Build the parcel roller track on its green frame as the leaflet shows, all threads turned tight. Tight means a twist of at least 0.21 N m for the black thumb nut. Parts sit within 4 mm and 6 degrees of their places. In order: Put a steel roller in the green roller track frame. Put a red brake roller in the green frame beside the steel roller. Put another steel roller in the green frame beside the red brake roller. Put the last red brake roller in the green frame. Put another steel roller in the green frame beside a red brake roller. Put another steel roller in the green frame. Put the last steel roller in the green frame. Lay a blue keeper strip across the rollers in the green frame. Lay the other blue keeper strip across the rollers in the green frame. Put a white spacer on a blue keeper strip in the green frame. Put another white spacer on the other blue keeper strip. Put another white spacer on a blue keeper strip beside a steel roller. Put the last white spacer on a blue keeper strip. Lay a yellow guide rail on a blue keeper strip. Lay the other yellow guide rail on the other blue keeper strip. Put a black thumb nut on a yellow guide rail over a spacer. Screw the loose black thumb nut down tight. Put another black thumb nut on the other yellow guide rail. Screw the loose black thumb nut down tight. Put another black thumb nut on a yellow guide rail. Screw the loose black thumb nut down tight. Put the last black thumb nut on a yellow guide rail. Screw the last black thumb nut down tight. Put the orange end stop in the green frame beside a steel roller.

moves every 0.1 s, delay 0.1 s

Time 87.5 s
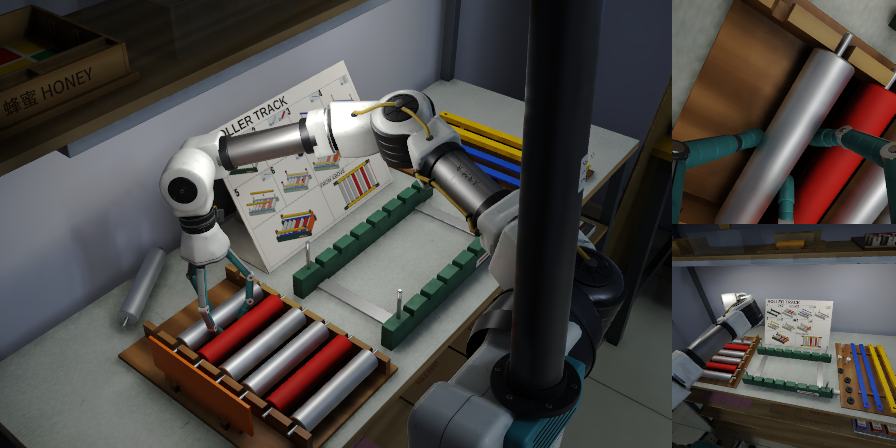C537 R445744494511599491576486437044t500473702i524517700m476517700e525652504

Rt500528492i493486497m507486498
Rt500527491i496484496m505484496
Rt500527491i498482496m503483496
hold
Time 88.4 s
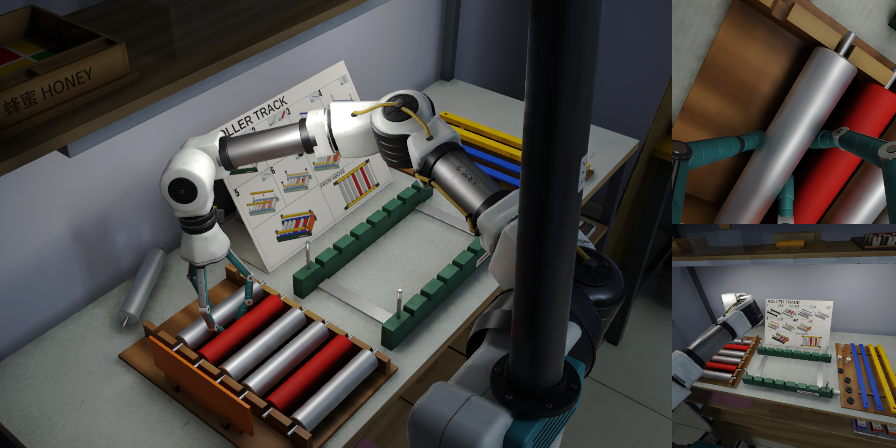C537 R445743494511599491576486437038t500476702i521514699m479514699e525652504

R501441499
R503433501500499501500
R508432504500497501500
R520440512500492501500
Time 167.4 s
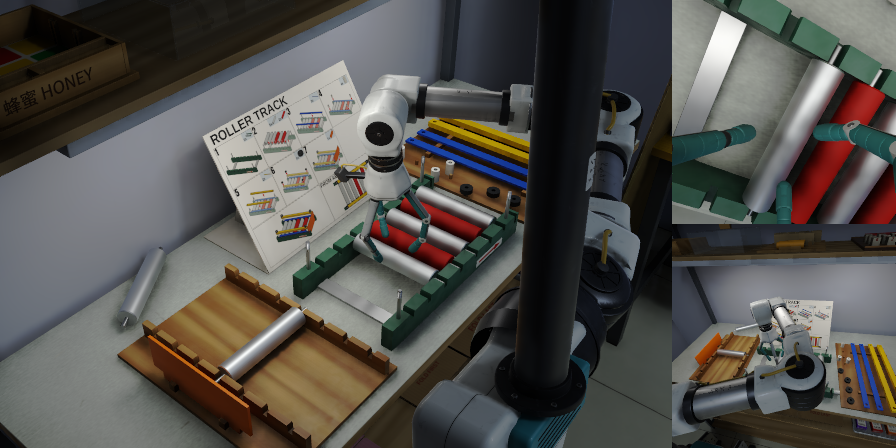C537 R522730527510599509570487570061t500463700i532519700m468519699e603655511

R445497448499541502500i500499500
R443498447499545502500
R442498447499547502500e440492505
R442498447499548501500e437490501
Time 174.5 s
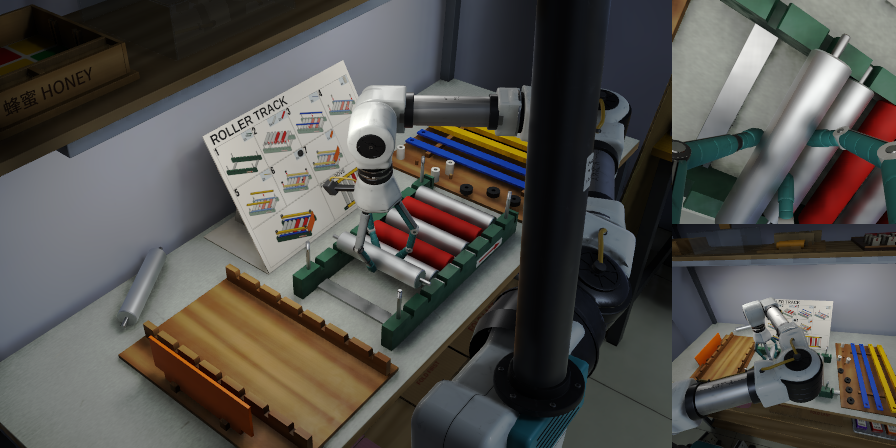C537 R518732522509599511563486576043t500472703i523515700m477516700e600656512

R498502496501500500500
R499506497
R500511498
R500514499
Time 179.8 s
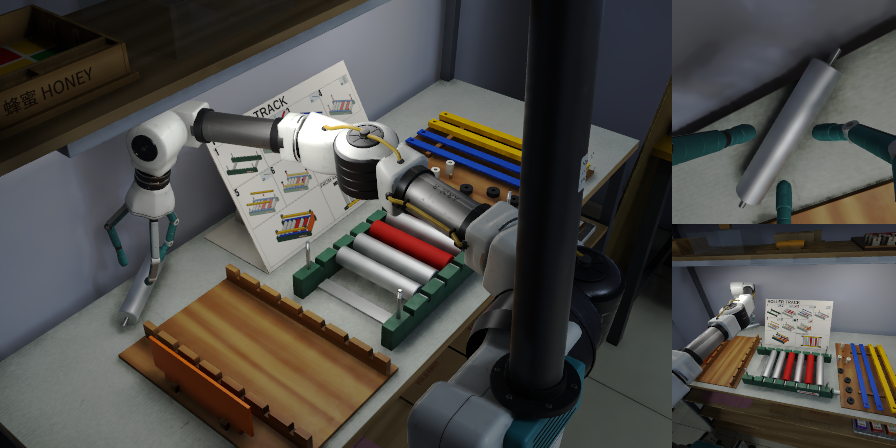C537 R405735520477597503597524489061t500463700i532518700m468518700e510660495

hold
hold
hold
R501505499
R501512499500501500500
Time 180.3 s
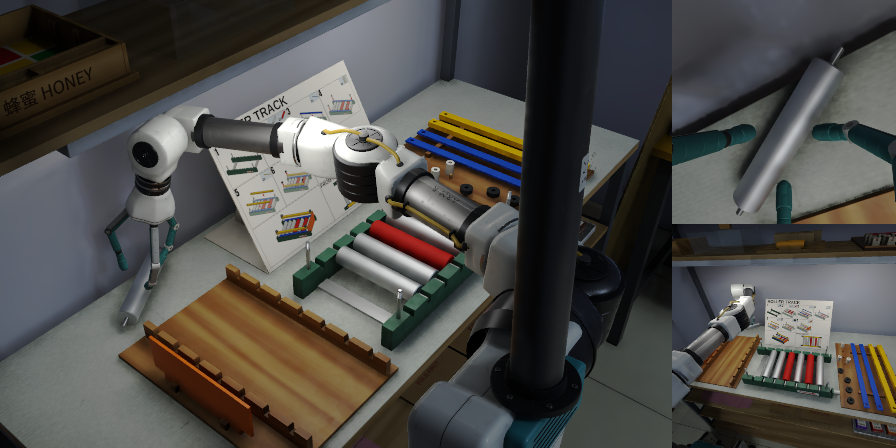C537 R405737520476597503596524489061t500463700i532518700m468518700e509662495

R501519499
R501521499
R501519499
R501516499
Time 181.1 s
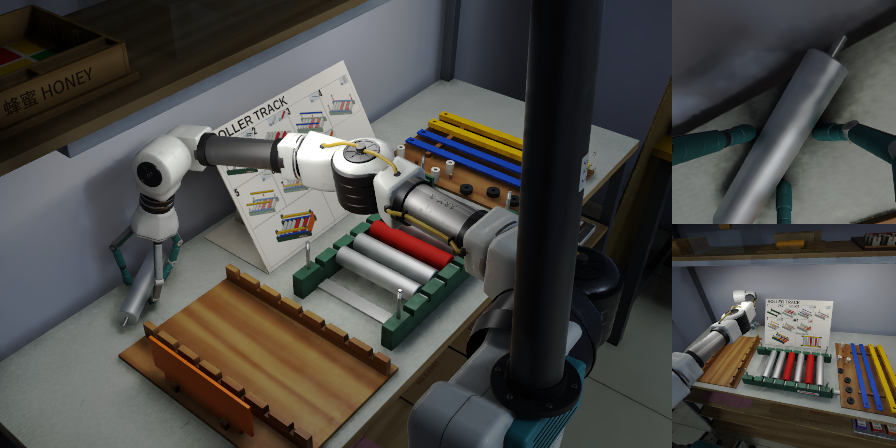C537 R405747520476597503596524488061t500463700i532518700m468518700e509667494

hold
hold
Rt500517500i491495500m509495500
hold
Rt500517500
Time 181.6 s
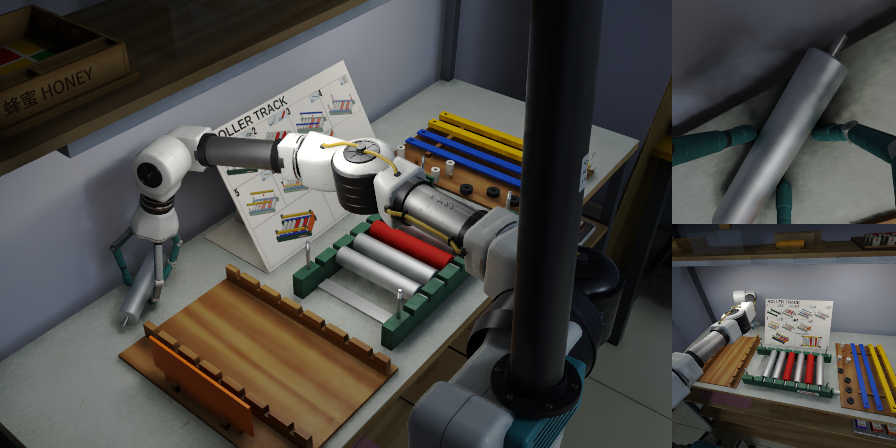C537 R405747520476597503596524488055t500467700i530517700m470517700e509667494

Rt500520497i493493499m507493499
Rt500523495i491489498m509488498
Rt500527492i489483496m511483496
Rt500527491i488478494m512478494
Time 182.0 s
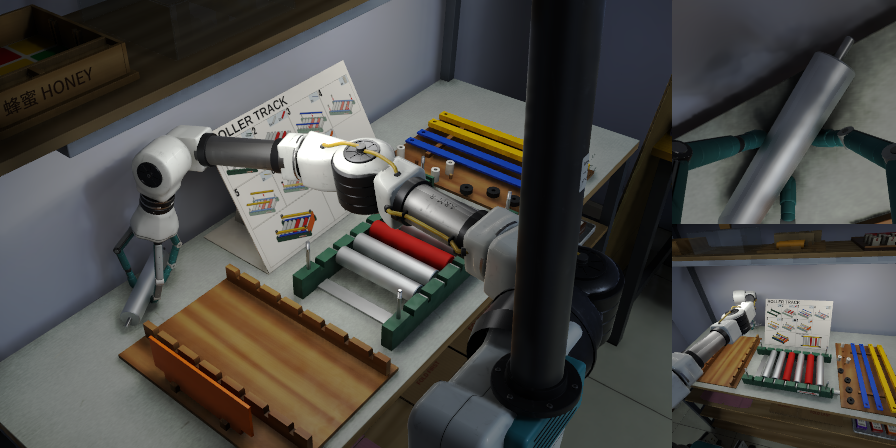C537 R405747520476597503596524488045t500476702i525519701m475519701e509667494

Ri488474493m512474493
Ri488471492m513471492
hold
hold
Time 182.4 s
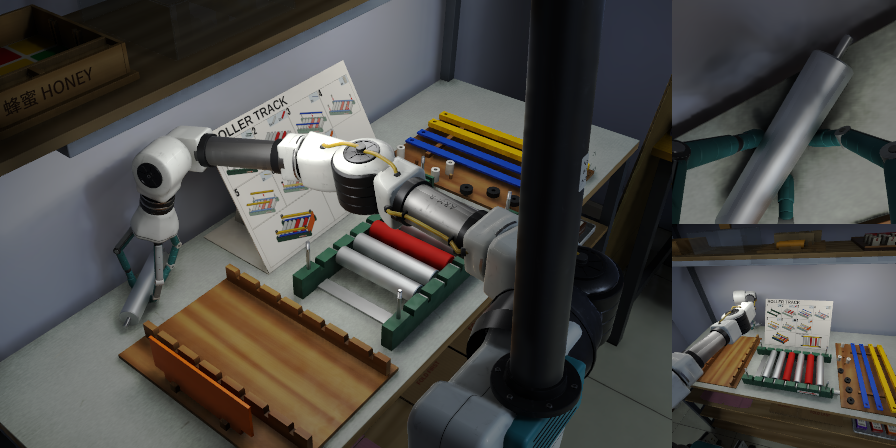C537 R405747520476597503596524488043t500473702i524515700m476515700e509667494

hold
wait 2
R501496498
hold
R501496498
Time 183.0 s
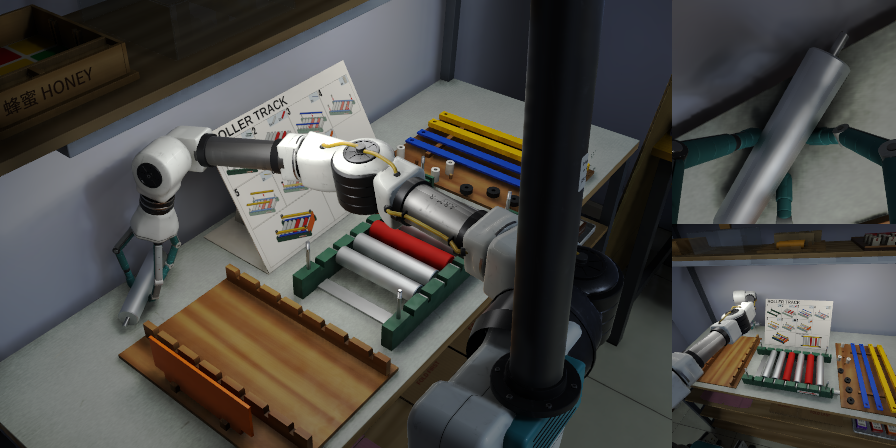C537 R405747520476597503596524488043t500471702i524513699m477514699e509667494

hold
hold
R501487498
R501476498
R503464497500499500500
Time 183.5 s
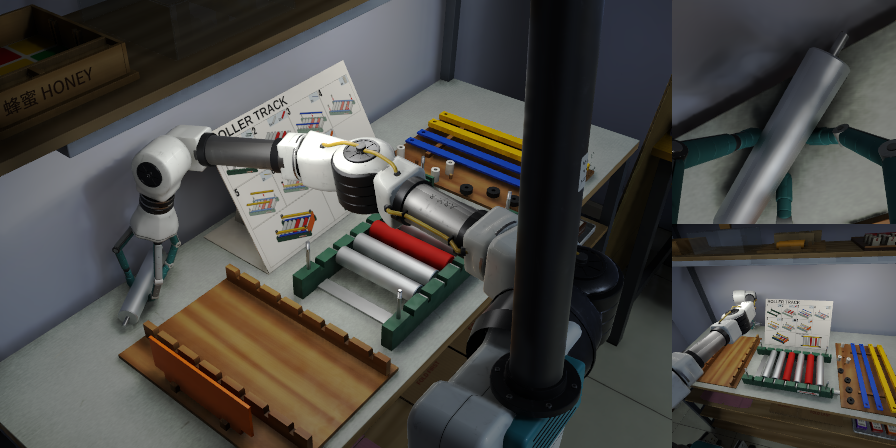C537 R405746520476597503596524488043t500471702i524513699m477514700e509667495

R506458495
R514460490501496499500
R523464484502494498500
R535467476503490496500
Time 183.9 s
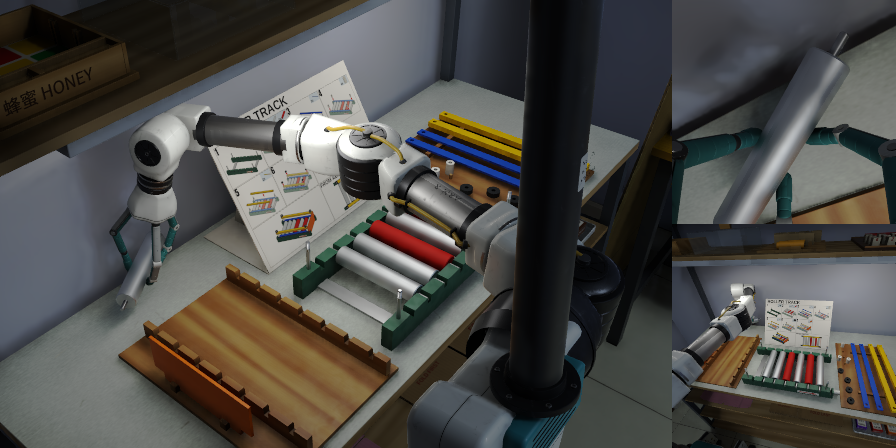C537 R407734519476597503597524489043t500471702i524513699m477514699e512660497

R545467470504487495500
R553465464504485494500e540472521
R558464462504484493500e541471518
R562465464504483493500e541473516
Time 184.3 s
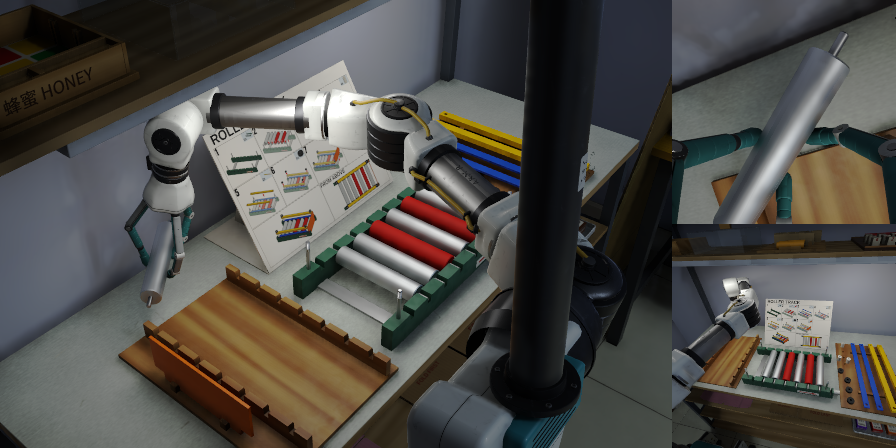C537 R420724511481598505598519503043t500471702i524513699m477514699e524651504

R564468468504482492500e542477514
R568472475503481492500
R572476482503480491500
R574481492503479491500
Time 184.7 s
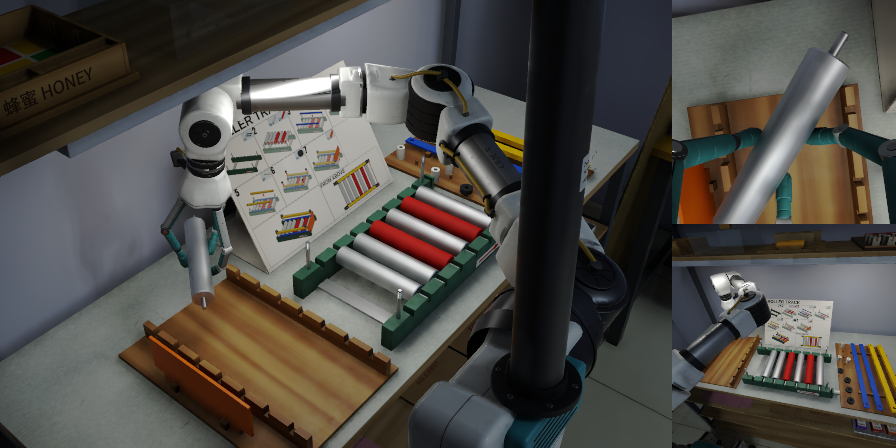C537 R442714500487599507596511524043t500471702i524513699m477513699e539642509

R576486500503479490500
R575492509502479490500
R575496515502480490500e558504509
R573499520501480491500e560508507
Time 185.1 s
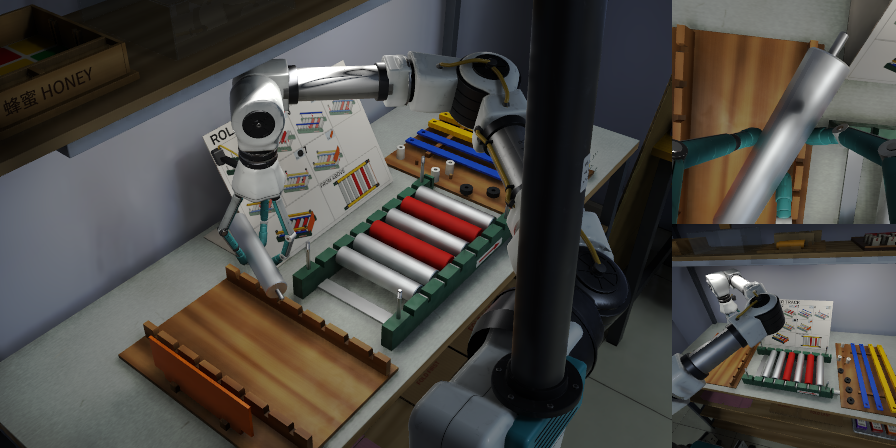C537 R467709499495600508588500547043t500471702i524513699m477513699e557640513

R572501522501481491500e559510504
R567504522501482491500e556513502
R561510520501484492500e550513499
R550519516500486493500
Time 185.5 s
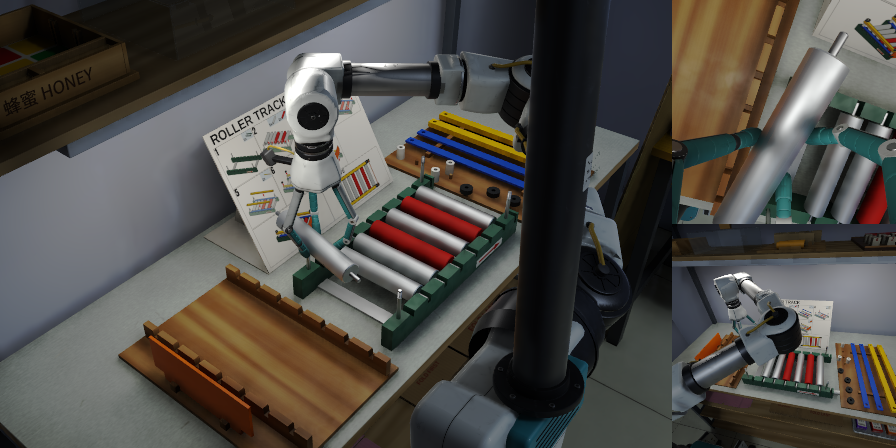C537 R489709505502600509577492563043t500471702i524513699m477513699e577643515

R541531512500489494500
R526540508500493496500
R515543504500496498500
R506536501
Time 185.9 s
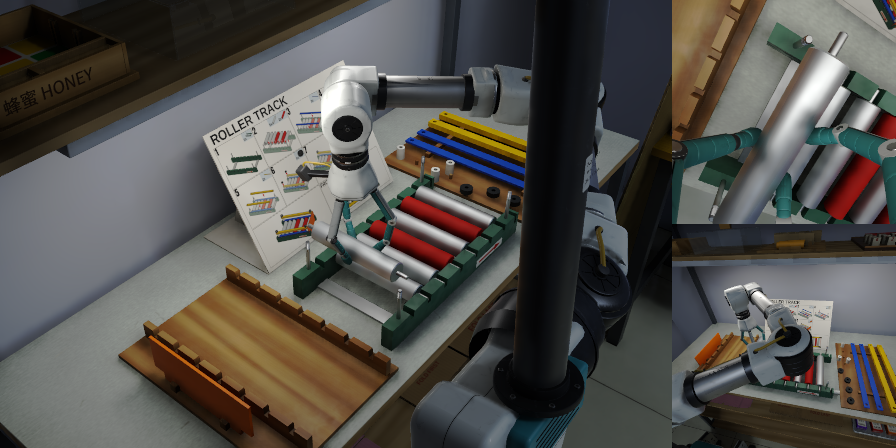C537 R508719511508599510565487575043t500471702i524513699m477513699e590649514

R502527499
R500516498
hold
hold
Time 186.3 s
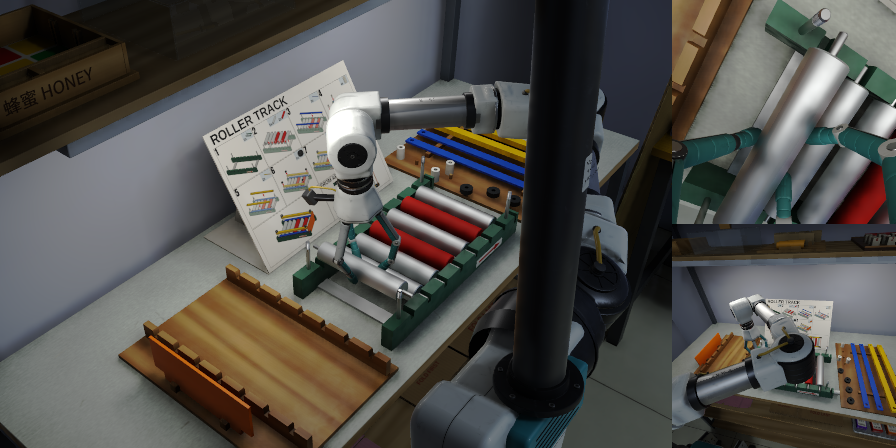C537 R509730512509599510563486576043t500471702i524513699m477513699e591653514

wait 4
R500498499
hold
hold
R500501498
R500504498501501500500
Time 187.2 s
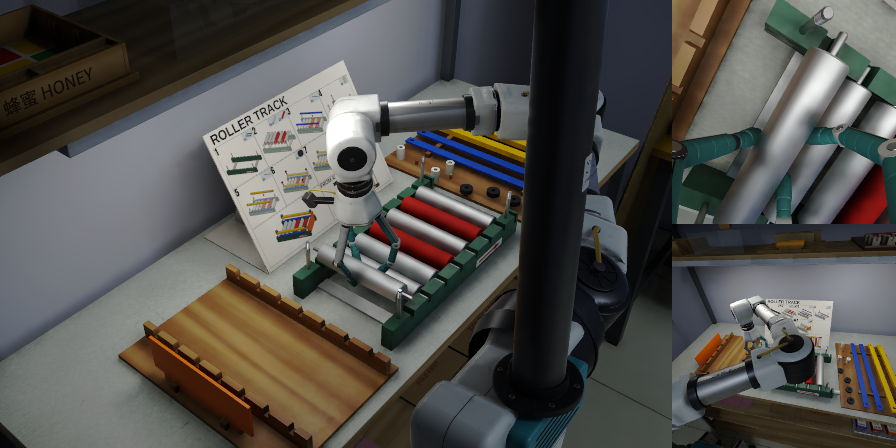C537 R509731512509599510563486576043t500471702i524513699m477513699e591653514

R500507498
R500509498
R500512499
R500514499
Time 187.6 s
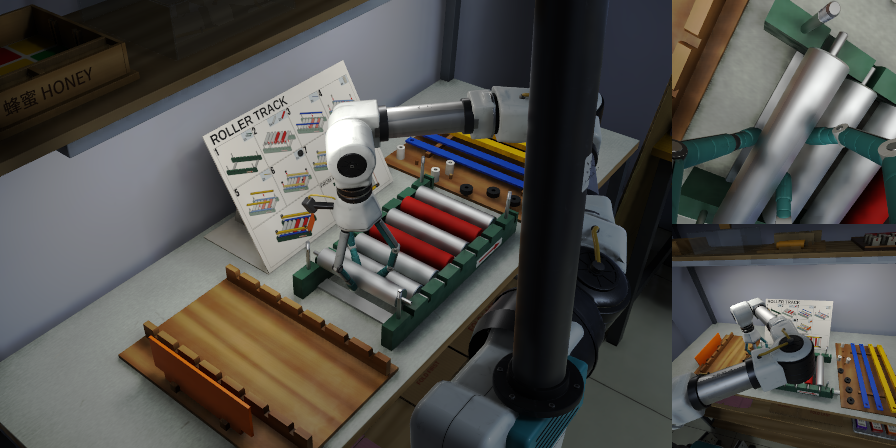C537 R509734512509599511564486575043t500471702i524513699m477513699e590654515

R500516499e499502500
R500515498e499502500
R500510498
hold
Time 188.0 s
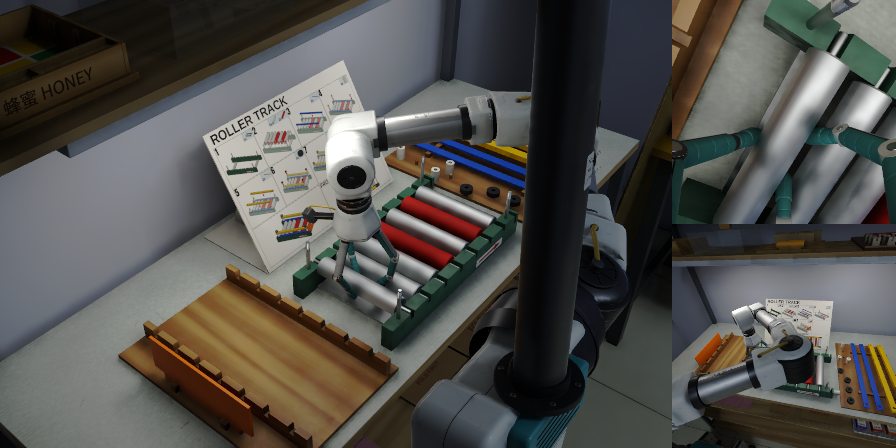C537 R509739512509599511564486575043t500471702i524513699m477513699e590655515

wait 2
R500499499t500511498i499501500m500501500
Rt500504499i499500500m500500501
Rt500499500i500499500m500499500
R501497499t500498500i501498500m499498500
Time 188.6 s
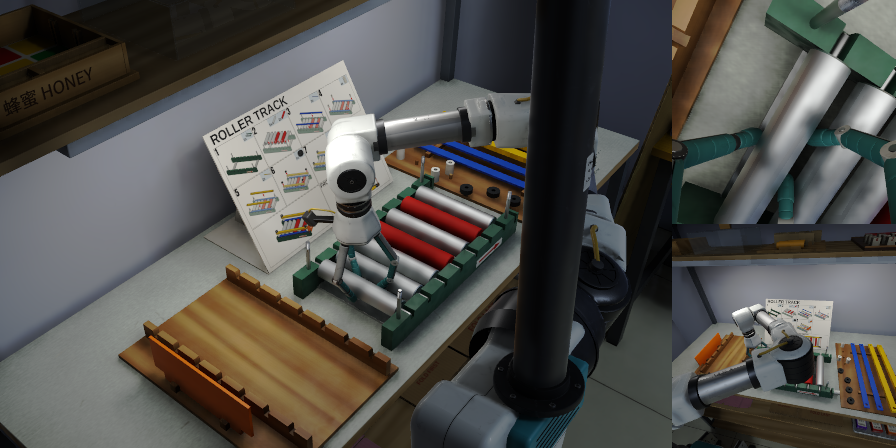C537 R509741512509599511564486575045t500470702i524515700m476516700e590655515

R501489498t500498500i502499500m498499499
R500477498t500498500i503500500m497500500
R500461500t500495499i506502500m495502500
R501449505499500500500t500492498i509505500m491504500
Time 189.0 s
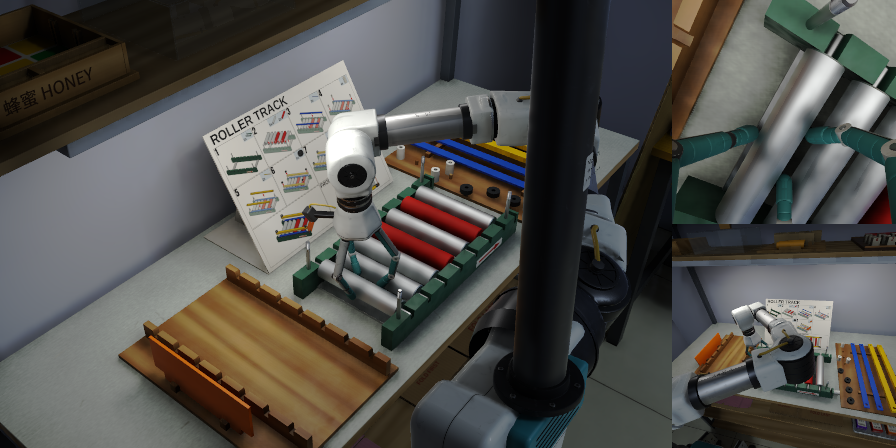C537 R509737512509599511564486575050t500466702i527515700m474515700e590655515

R504445516t500495498i506504500m494503500
R506448529498500501500t500500499i501502500m498501500
R508459543497500502500t500503499m501500500
R510472554497500503500e514498496
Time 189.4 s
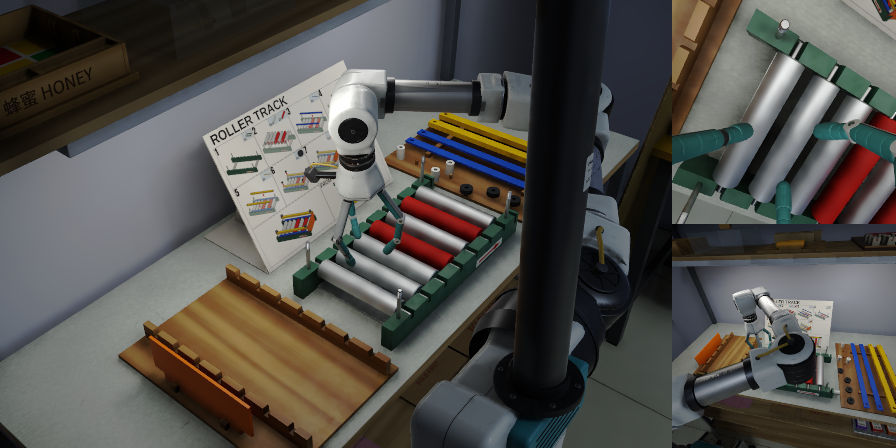C537 R510720519508599509564488576063t500461700i533519700m468518700e593651514

R512483564497500503500e512500497
R513489569497500503500
R513492571496500503500
R513494570496500503500
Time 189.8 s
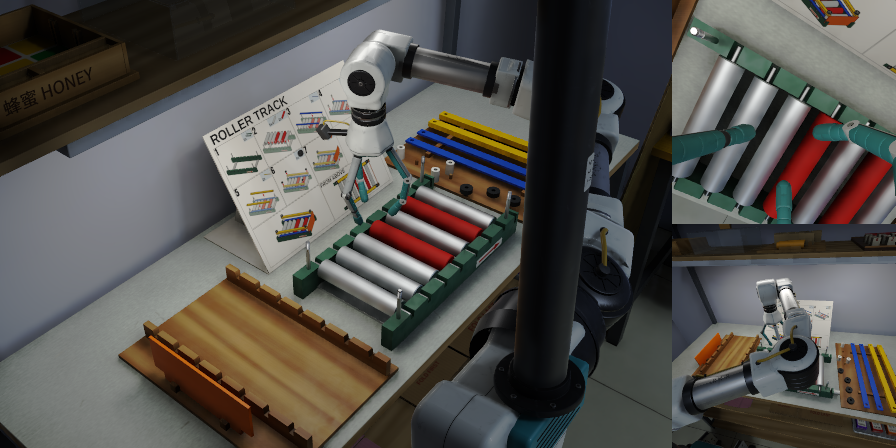C537 R514714540504600505565494576061t500463699i532519700m468518700e596650513

R512495563497499503500
R510495554498499503500
R508495540
R506496528500500501500
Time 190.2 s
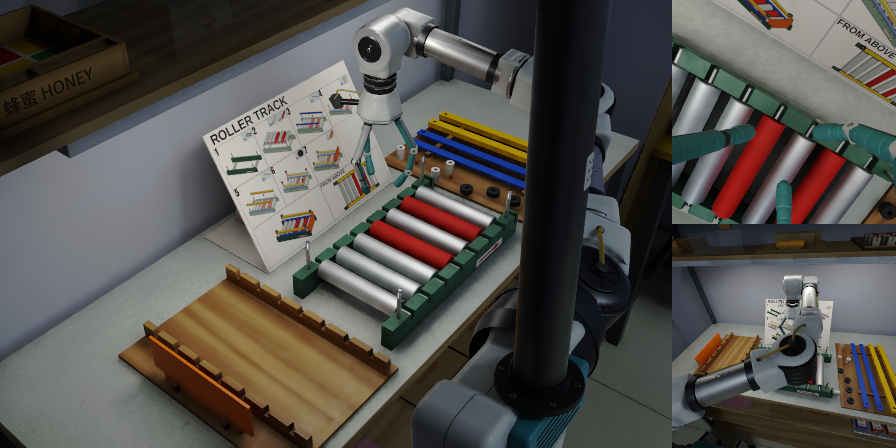C537 R518713561501600500564500577061t500463699i532519700m468518700e593651514

R503497515
hold
R500498501
hold
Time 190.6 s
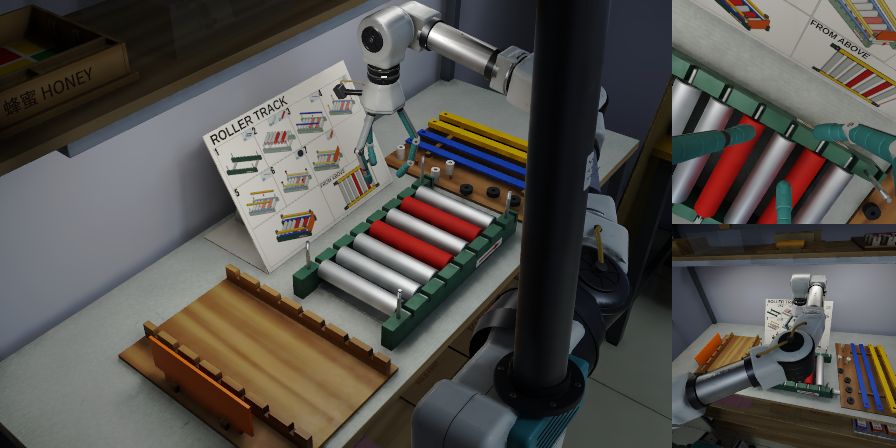C537 R519712567500600499564500577061t500463699i532519700m468518700e591651514

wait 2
B499495500
B498487500
B496476500
B495466500
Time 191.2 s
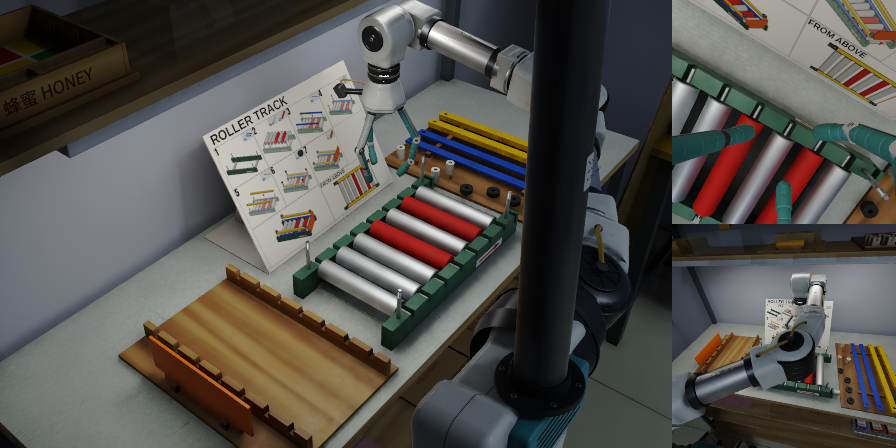C537 R520712567501600500564499577061t500463699i532519700m468518700e592651515

R504501502 B493458500
B492451500
B491446500
B491442501
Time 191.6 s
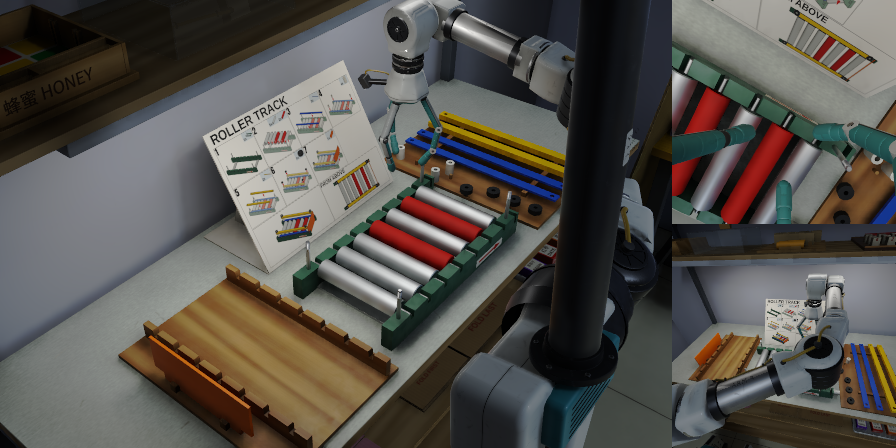C537 R534712579501600500564500577061t500463699i532519700m468518700e605651527

B491440501
B490439500
B490440500
B490441500
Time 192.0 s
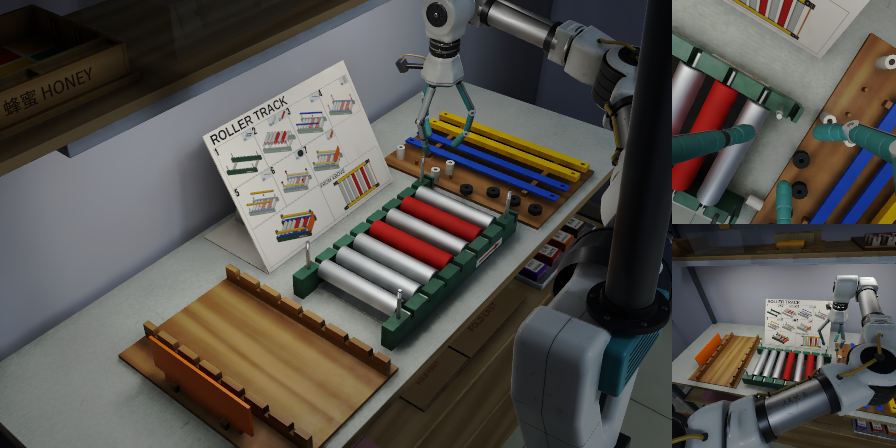C537 R553713597500600500564500577061t500463699i532519700m468518700e625651544

B491445500
B492450500
B493457500
B494465500
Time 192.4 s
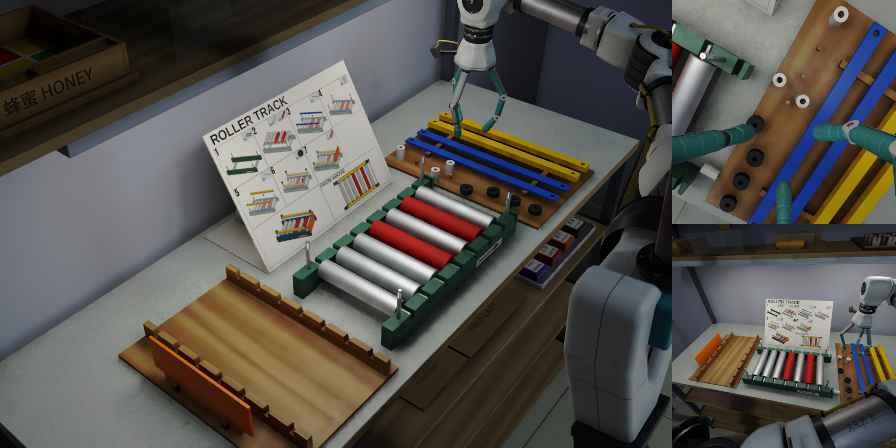C537 R571713613500600499564500577061t500463699i532519700m468518700e642651560

B496474500
B497483500
B499492500
hold
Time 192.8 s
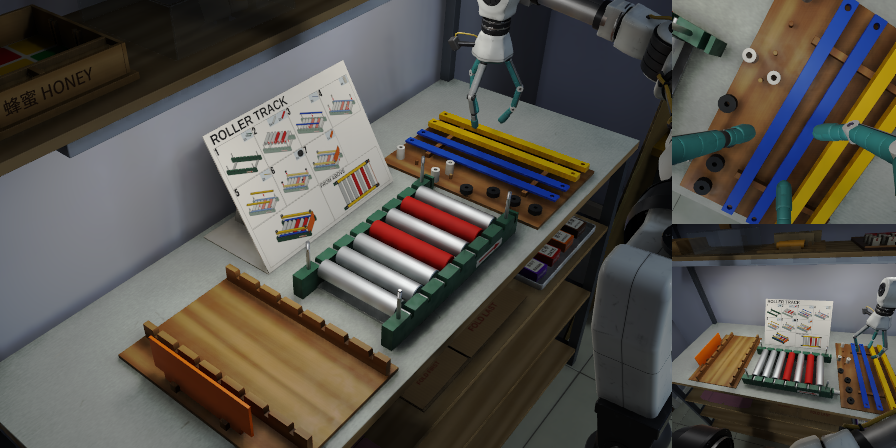C537 R580712621500600500564500577061t500463699i532519700m468518700e651650568

hold
hold
hold
hold
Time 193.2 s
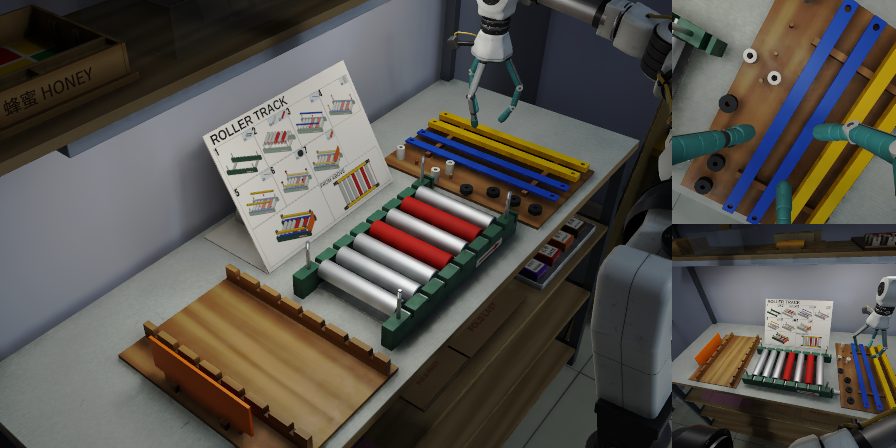C537 R579712620501600500564500577061t500463699i532519700m468518700e651650568

hold
hold
hold
hold
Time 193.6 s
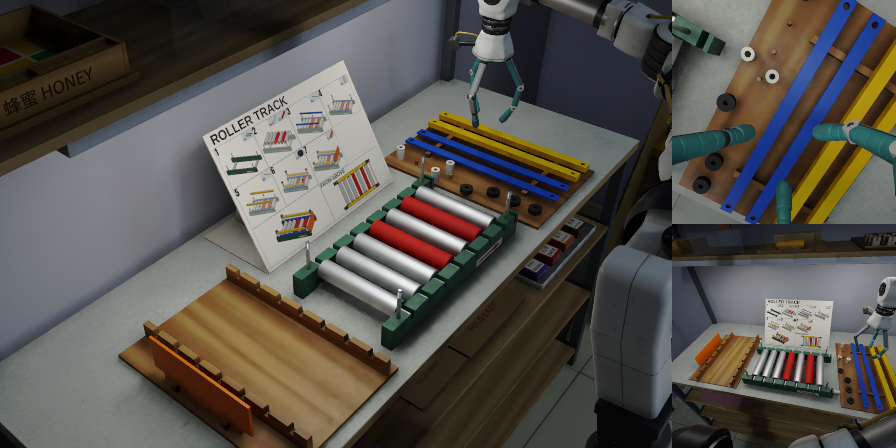C537 R580712621500600500564500577061t500463699i532519700m468518700e652651568

R500507498
R500518497
R500533496
R500544496
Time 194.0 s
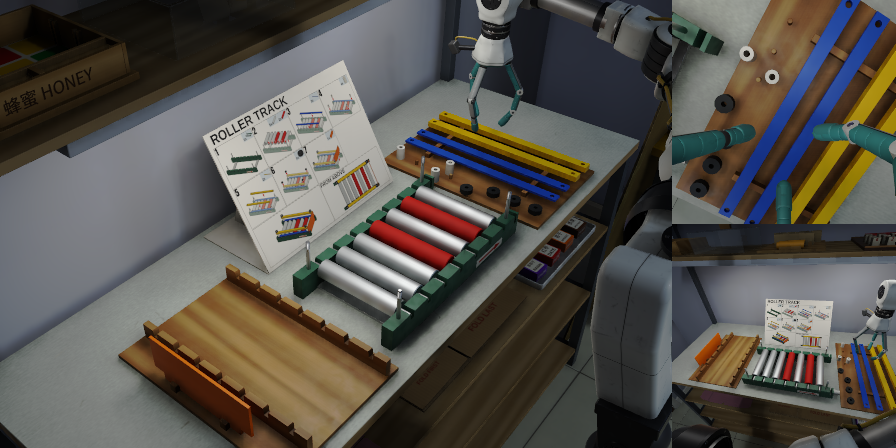C537 R580716620500600500564500577061t500463699i532519700m468518700e652652568

R500547496
R500545497
R500535498
R500526498
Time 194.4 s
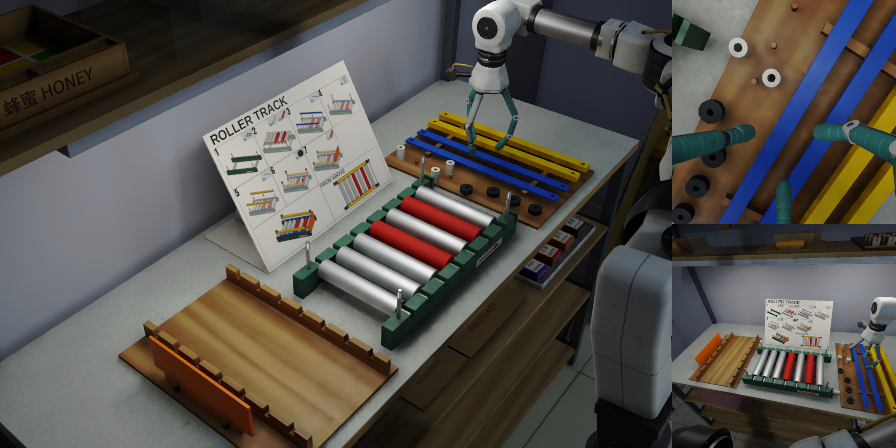C537 R580732620501600500564500577061t500463699i532519700m468518700e653657568

R500514498
hold
hold
hold
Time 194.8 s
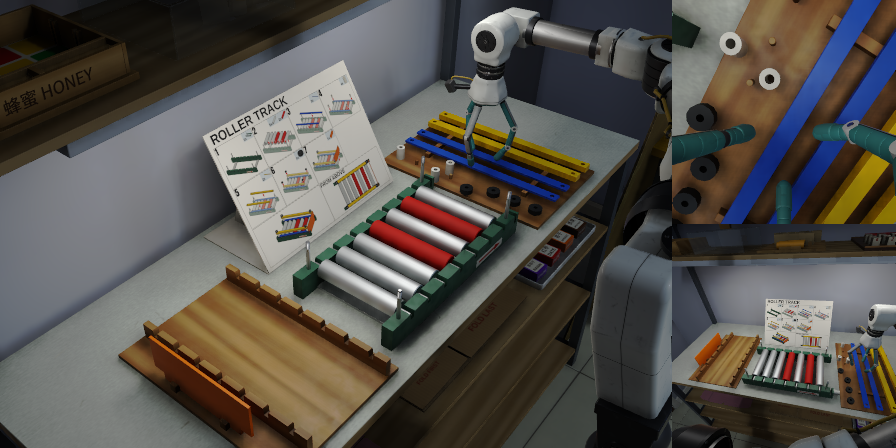C537 R580737620500600500564500577061t500463699i532519700m468518700e653659568

Rt500505500i499499500m501499500
hold
Rt500505500
Rt500505500
Rt500505500
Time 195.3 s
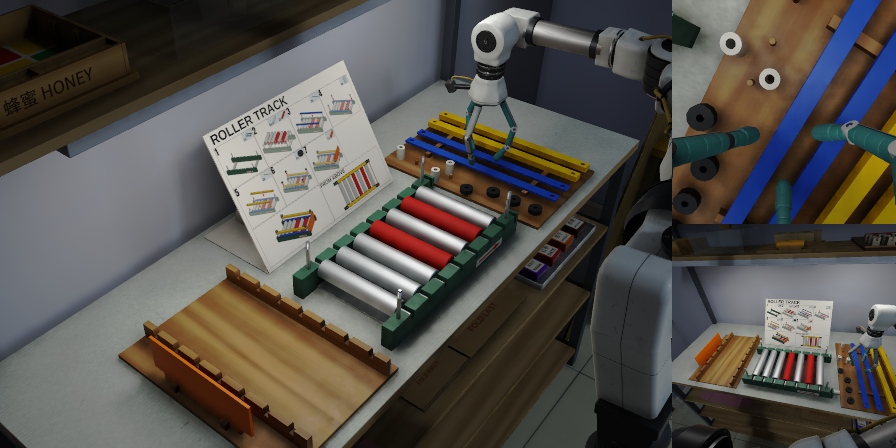C537 R580737620500600500564500577057t500467700i531518700m469518700e653659568

Rt500505500
Rt500505500
Rt500505500
hold
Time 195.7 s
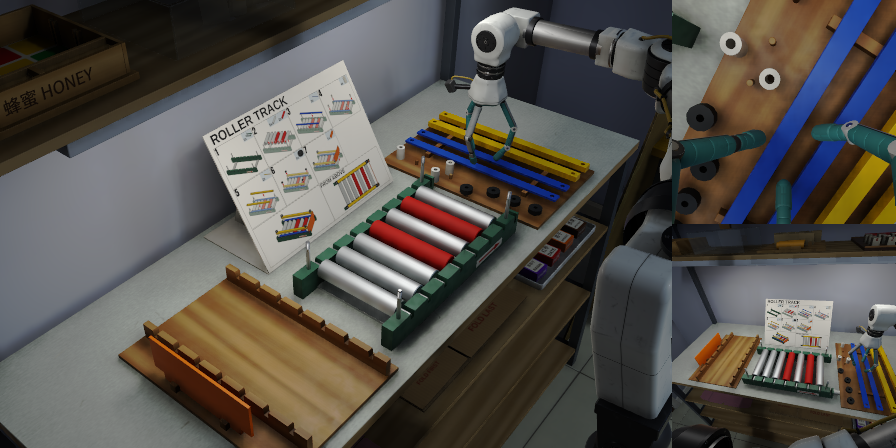C537 R580737620500600500564500577052t500475699i531518700m469518700e653659568

hold
hold
R500507498500500501500
R501515498
R501521498
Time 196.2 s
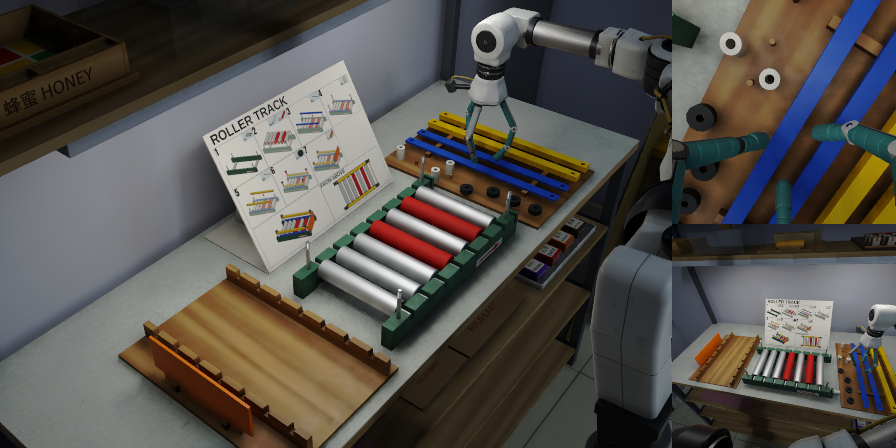C537 R580737620500600500564500577050t500478699i531518700m469518700e654659568

R501519498
R500512498
hold
hold
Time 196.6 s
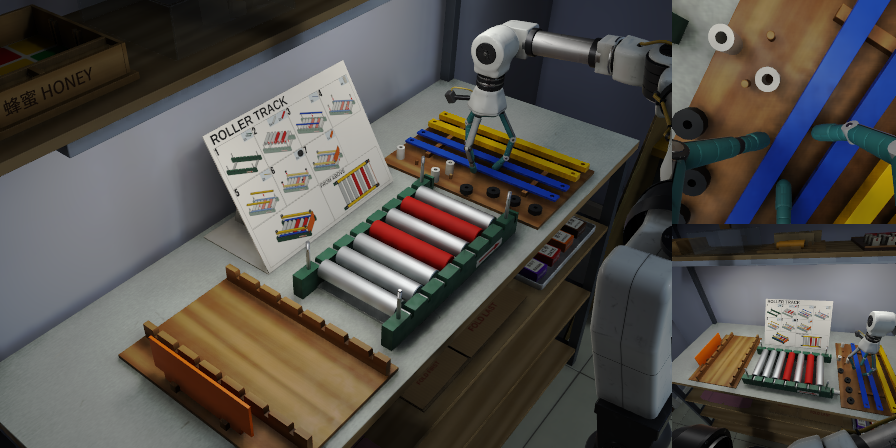C537 R580744619500600499564501577050t500478699i531518700m469518700e654661568

R500499499
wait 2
Rt500502501i497498500m504498500
hold
Ri496498500m504498500
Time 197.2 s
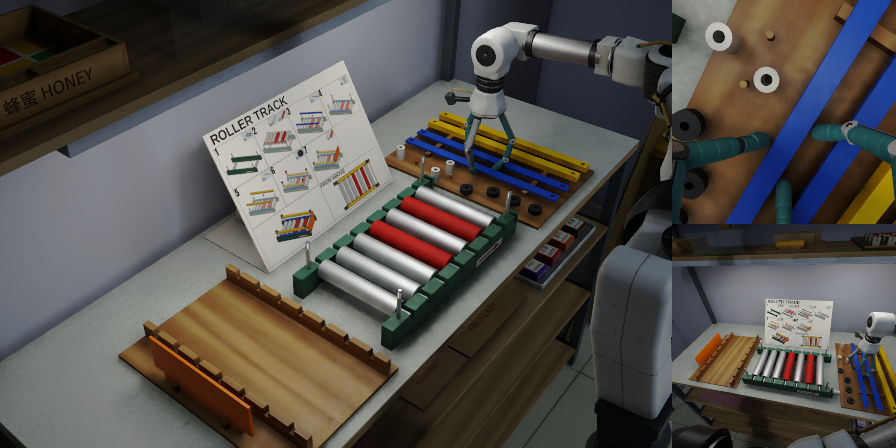C537 R580745620500600500564501577048t500478700i531518700m470517700e654662568

Rt500503500i496498500m503498500
Rt500503500
Rt500503500
Rt500504500m501499500
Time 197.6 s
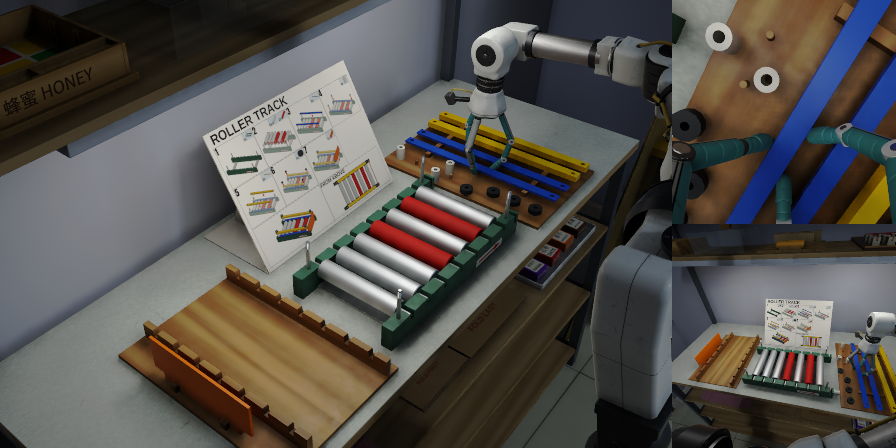C537 R580745620500600500564501577039t500482701i526515700m474515700e654662568

Rt500504499m502499499
Rt500505498i499498499m503499499
Rt500505498i498497499m503498499
Ri498496499m502497499
Rm501495500
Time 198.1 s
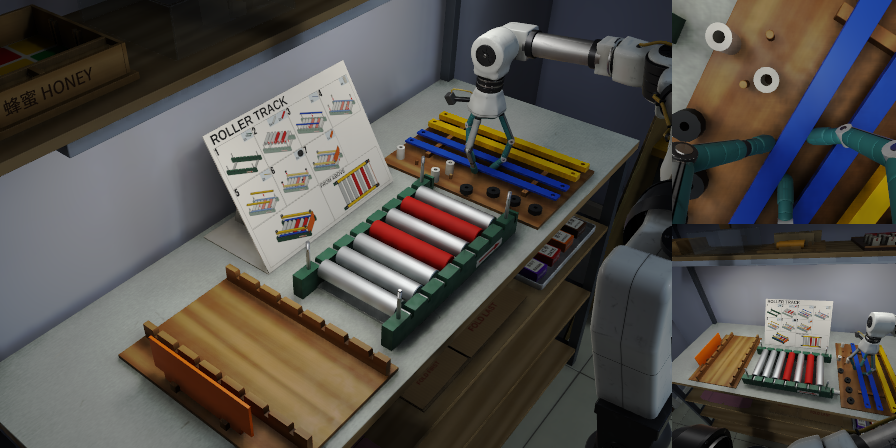C537 R580745620500600500564501577037t500484700i526516699m475516699e654662568

Rt500503500i498496500
hold
R500493498
R500484498
